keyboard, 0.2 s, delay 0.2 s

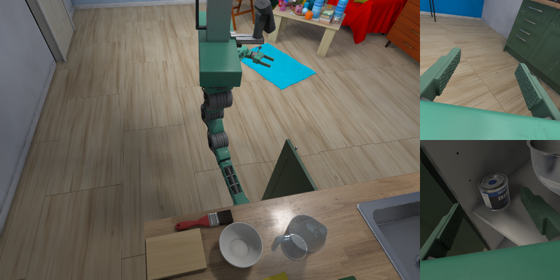R 405 1240 447, 84 23 -50, -51 0 -86, 94. L 530 1109 1778, 90 13 -42, -43 0 -90, 91. Base. Camera 1333, 3 76 65, 100 -3 0

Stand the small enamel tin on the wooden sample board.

R> d1 f1 s3 q1 j1 L> z13
